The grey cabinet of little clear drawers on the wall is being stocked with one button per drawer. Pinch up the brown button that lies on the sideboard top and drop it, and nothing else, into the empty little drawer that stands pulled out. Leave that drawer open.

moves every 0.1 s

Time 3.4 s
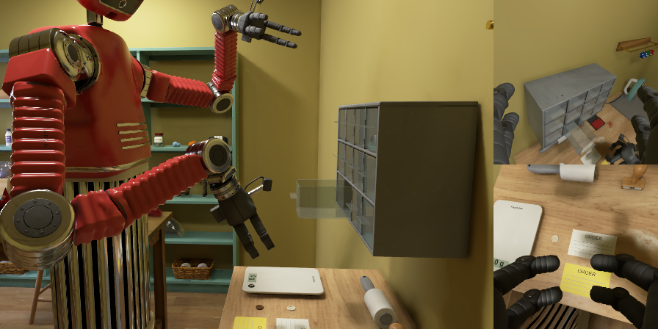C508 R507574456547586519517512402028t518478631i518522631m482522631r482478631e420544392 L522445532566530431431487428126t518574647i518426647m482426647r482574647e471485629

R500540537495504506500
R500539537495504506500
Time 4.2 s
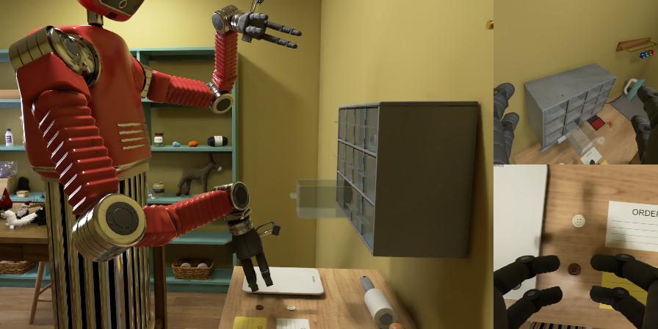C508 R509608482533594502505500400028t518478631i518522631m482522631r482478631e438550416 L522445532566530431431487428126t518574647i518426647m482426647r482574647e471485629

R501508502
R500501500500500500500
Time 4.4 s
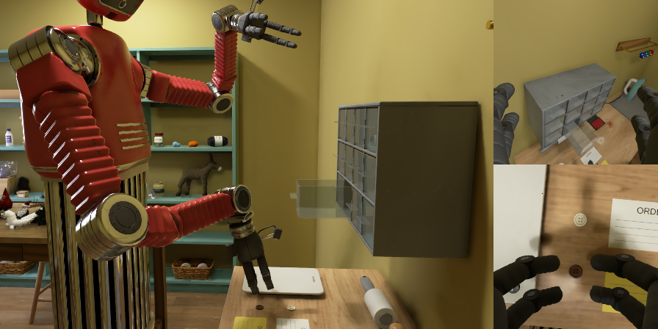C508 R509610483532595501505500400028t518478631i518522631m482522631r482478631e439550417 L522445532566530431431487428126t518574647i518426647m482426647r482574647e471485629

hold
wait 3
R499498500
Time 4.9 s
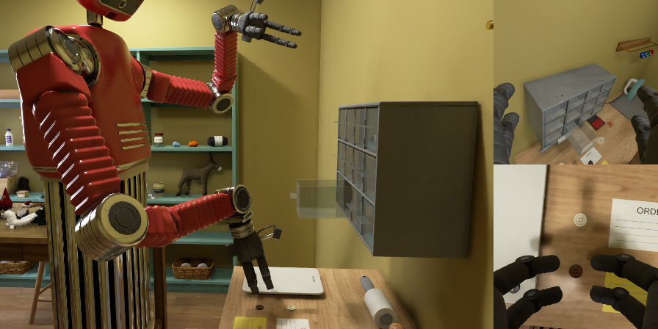C508 R509609483533595502505500400028t518478631i518522631m482522631r482478631e439550417 L522445532566530431431487428126t518574647i518426647m482426647r482574647e471485629

R499497500
hold
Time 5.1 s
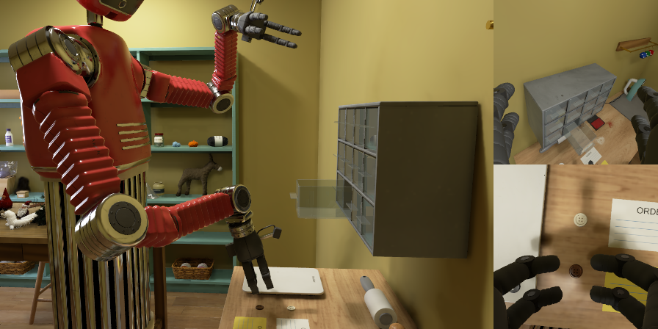C508 R509609483533595502505500400028t518478631i518522631m482522631r482478631e439550417 L522445532566530431431487428126t518574647i518426647m482426647r482574647e471485629

hold
hold
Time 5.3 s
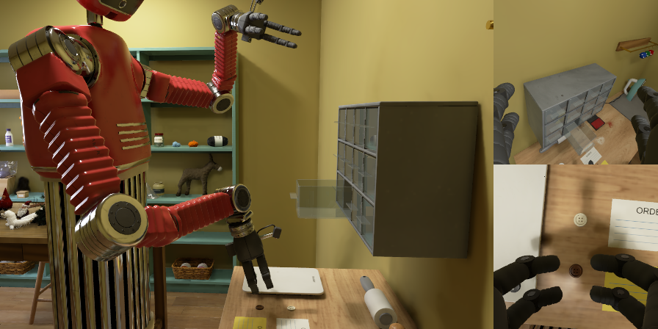C508 R509609483533595502505500400028t518478631i518522631m482522631r482478631e439550417 L522445532566530431431487428126t518574647i518426647m482426647r482574647e471485629

R502507500
R504515500
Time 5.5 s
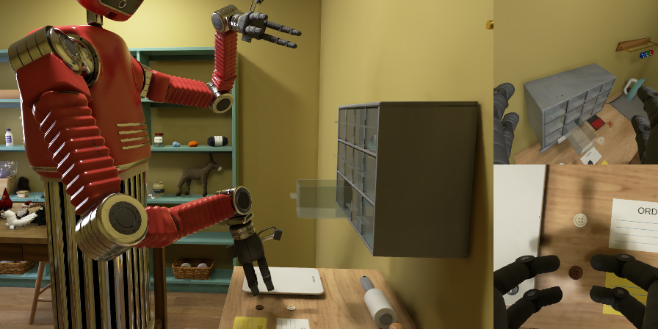C508 R510611483533595501505500400028t518478631i518522631m482522631r482478631e439550417 L522445532566530431431487428126t518574647i518426647m482426647r482574647e471485629

R505522501e504500504
R504524501e505499504
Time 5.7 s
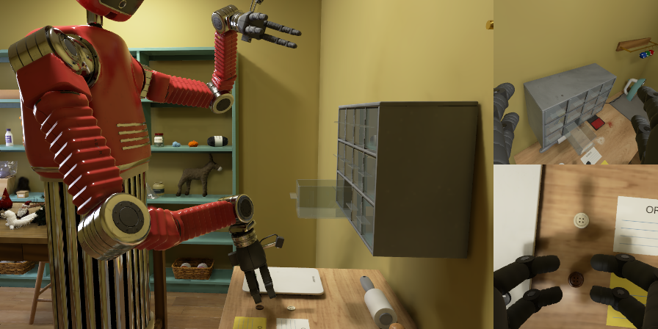C508 R511617483533595501505500400028t518478631i518522631m482522631r482478631e440551418 L522445532566530431431487428126t518574647i518426647m482426647r482574647e471485629

R502522500e503499503
R500517500e502500503
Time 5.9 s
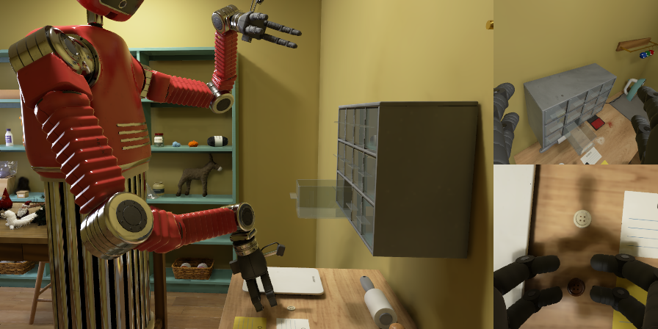C508 R511621483532595501505500400028t518478631i518522631m482522631r482478631e441550419 L522445532566530431431487428126t518574647i518426647m482426647r482574647e471485629

R499511500e501500502
R500507500e501500501
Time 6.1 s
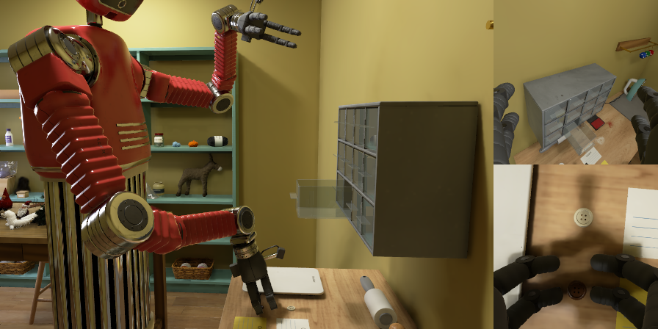C508 R511623483533594502505500400028t518478631i518522631m482522629r482479629e441550420 L521444532566530431431487428126t518574647i518426647m482426647r482574647e471485629

R499506499
Rr500499502
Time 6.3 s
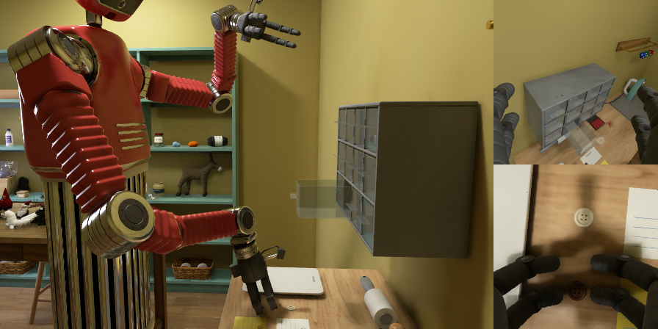C508 R511623483533595502505500400028t518478631i518522631m482522629r482479629e442550420 L521444532566530431431487428126t518574647i518426647m482426647r482574647e471485629

hold
Rm500500503r500499503
Rt500501500i500498500
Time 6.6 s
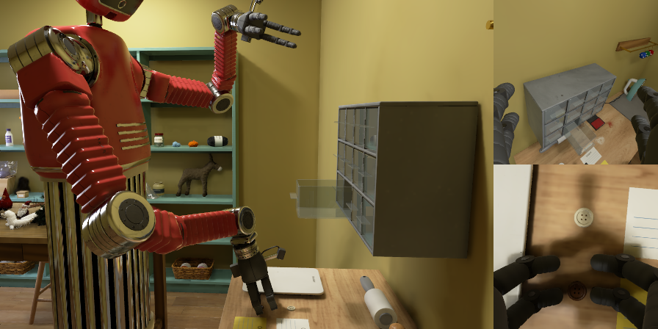C508 R511623483532595502505500400028t518478631i518522631m482522629r482479629e442550420 L521444532566530431431487428126t518574647i518426647m482426647r482574647e471485629

R499506499t500505500i500495500m500497502r500503502
Ri500495500m500493502r500507502e502498499
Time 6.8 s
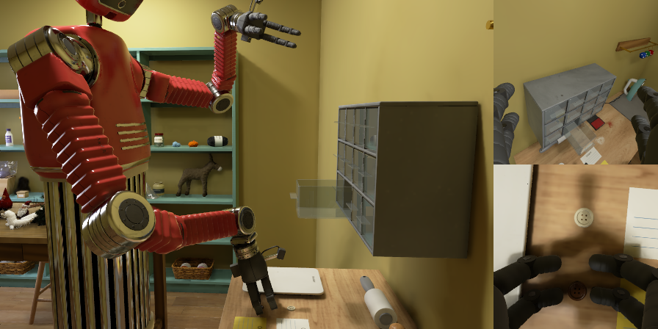C508 R511623483532595502505500400023t518481631i518519631m482521629r482480629e442550420 L521444532566530431431487428126t518574647i518426647m482426647r482574647e471485629

Rt500504500i500495500m500490502r500509502 L501499500
Rt500503500i500495500m500497502r500503502
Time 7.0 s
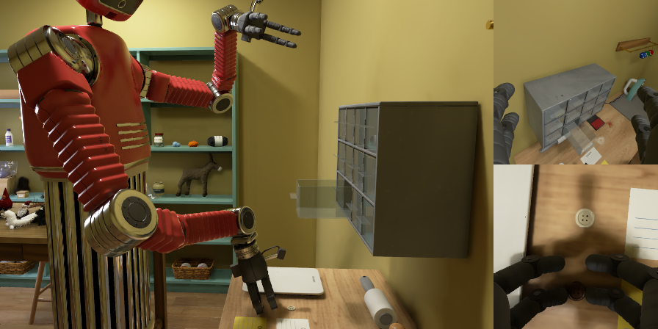C508 R512623483532595502505500400018t518483631i518517631m482517629r482484629e443549419 L522444532566530431431487428126t518574647i518426647m482426647r482574647e471485629

R498506498i500495500m500502502r500498502
Rt500503500
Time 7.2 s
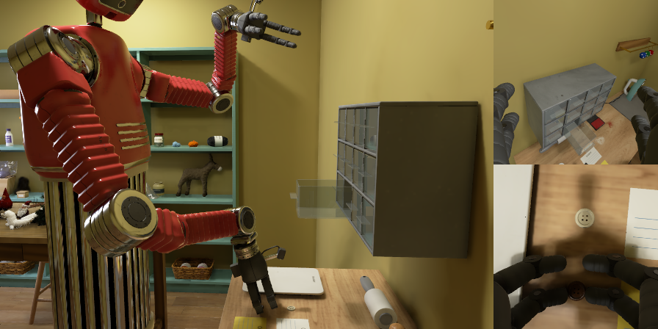C508 R512623483532595502505500400013t518484631i518514631m482517629r482484629e443549419 L521444532566530431431487428126t518574647i518426647m482426647r482574647e471485629

Rt500503500
Rt500500499i500498499m500500501r500500501
Rt500501498i500496497m500497500r500503500
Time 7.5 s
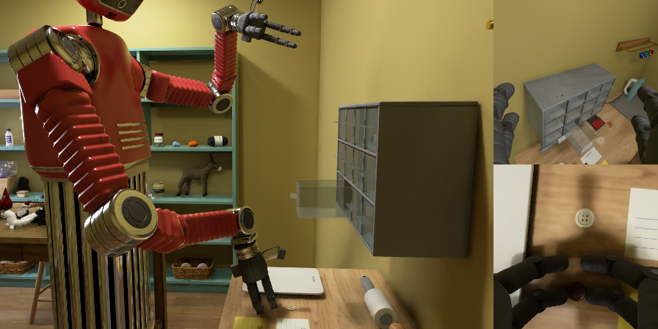C508 R512623483532595502505500400010t518486631i518512631m482517628r482484628e443549419 L522444532566530431431487428126t518574647i518426647m482426647r482574647e471485629

Ri500496497m500496500r500504500
R498503498e501499498
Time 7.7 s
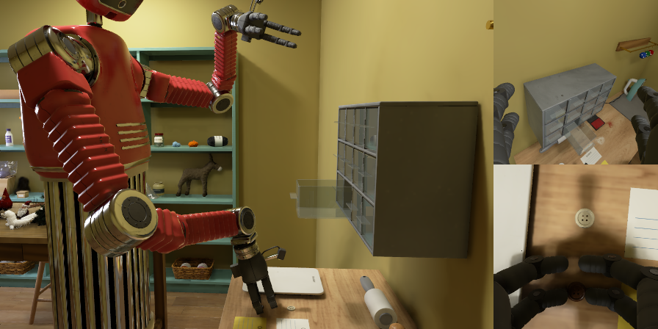C508 R512623483532595502505500400008t518486629i518510629m482517628r482484628e443549419 L522444532566530431431487428126t518574647i518426647m482426647r482574647e471485629

R498501498e504497495
R498498498i500499500e505495494
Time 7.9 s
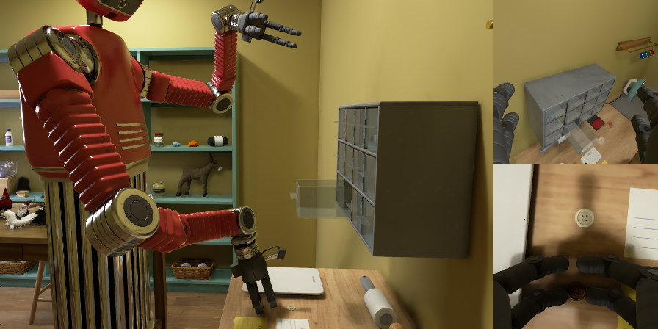C508 R512623483532595502505500400006t518487629i518509628m482516629r482483629e444548419 L522444532566530431431487428126t518574647i518426647m482426647r482574647e471485629

R498493498e505494493
R498486499e507492491
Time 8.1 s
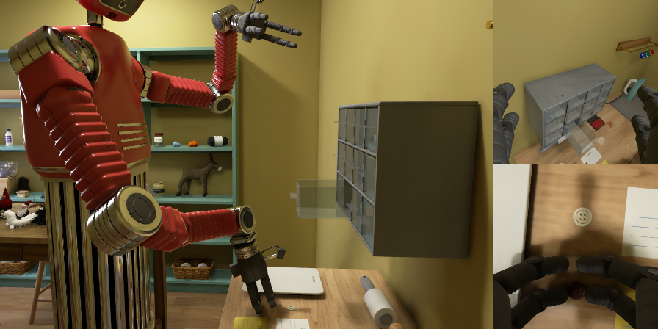C508 R511622483532595501505500400006t518487629i518508628m482516629r482484629e445547417 L522444532566530431431487428126t518574647i518426647m482426647r482574647e471485629

R497481500t500502500i500498500m500495499r500505499e506492491
R496480500
